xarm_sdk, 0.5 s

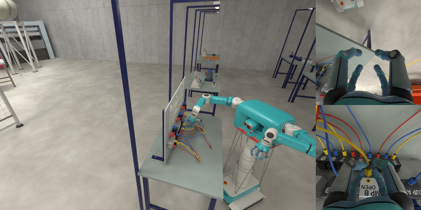R 542 -380 215, 20 -14 -97, 97 17 18, 12, tips 0 -9 120, 9 0 121, 0 17 122, -17 0 122. L 379 267 319, 20 -5 -98, -54 83 -15, 44, tips 0 28 123, 29 0 123, 0 -29 123, -29 0 123. Base. Camera 1360 758 1230, -32 -81 -48, -92 38 -2
right.set_servo_cartesian([542.4, -379.7, 215.4, 169.6, 10.0, 97.9])
right.set_gripper_position(84)
right.move_thumb(0.0, -9.1, 120.3)
right.move_index(9.2, 0.0, 121.0)
right.move_middle(0.0, 16.7, 121.5)
right.move_ring(-16.8, 0.0, 121.8)
left.set_servo_cartesian([378.7, 267.5, 318.7, -171.1, 8.0, -145.4])
left.set_gripper_position(296)
left.move_thumb(0.0, 28.5, 123.1)
left.move_index(28.5, 0.0, 123.1)
left.move_middle(0.0, -28.7, 123.2)
left.move_ring(-28.6, 0.0, 123.1)
base.move(0.0, 0.0, 0.0)

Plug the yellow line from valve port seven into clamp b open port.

right.set_servo_cartesian([571.8, -392.5, 207.0, 169.1, 9.9, 92.2])
right.set_gripper_position(0)
right.move_thumb(0.0, 8.0, 108.3)
right.move_index(-18.8, 0.0, 99.0)
right.move_middle(0.0, -12.3, 101.5)
right.move_ring(13.3, 0.0, 100.8)
left.set_servo_cartesian([378.2, 267.3, 318.9, -171.1, 8.0, -145.4])
left.move_thumb(0.0, 28.6, 123.1)
left.move_index(28.6, 0.0, 123.0)
left.move_middle(0.0, -28.8, 123.3)
left.move_ring(-28.8, 0.0, 123.1)
base.move(0.1, 0.0, 0.0)
